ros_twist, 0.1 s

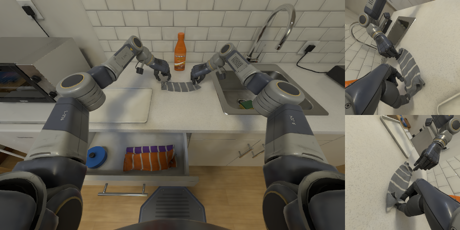R 709 -141 931, 29 3 -96, 1 100 4, 0, tips 14 36 125, 16 52 126, 6 45 63, -10 43 56, -22 42 51. L 711 52 958, 30 -4 -95, 1 100 -4, 23, tips 15 -20 124, 15 -73 125, 7 -44 74, -10 -41 66, -21 -39 60. Base. Head 0 52. Camera 111 0 1369, 62 0 -79, 0 -100 0

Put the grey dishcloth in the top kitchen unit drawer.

right_twist: {linear: {x: 0.000, y: 0.000, z: 0.000}, angular: {x: 0.00, y: 0.00, z: 0.00}}
right_gripper: {position: 0.000}
right_thumb: {thumb_x: 0.000, thumb_y: 0.000, thumb_z: 0.000}
right_index: {index_x: 0.000, index_y: 0.000, index_z: 0.000}
right_middle: {middle_x: 0.000, middle_y: 0.000, middle_z: 0.000}
right_ring: {ring_x: 0.000, ring_y: 0.000, ring_z: 0.000}
right_little: {little_x: 0.000, little_y: 0.000, little_z: 0.000}
left_twist: {linear: {x: 0.001, y: -0.063, z: -0.014}, angular: {x: 0.09, y: 0.01, z: 0.00}}
left_gripper: {position: 0.027}
left_thumb: {thumb_x: 0.000, thumb_y: 0.000, thumb_z: 0.000}
left_index: {index_x: 0.000, index_y: 0.000, index_z: 0.000}
left_middle: {middle_x: 0.000, middle_y: 0.000, middle_z: 0.000}
left_ring: {ring_x: 0.000, ring_y: 0.000, ring_z: 0.000}
left_little: {little_x: 0.000, little_y: 0.000, little_z: 0.000}
cmd_vel: {linear: {x: 0.000, y: 0.000}, angular: {z: 0.00}}
head: {pan: 0.00, tilt: 0.00}
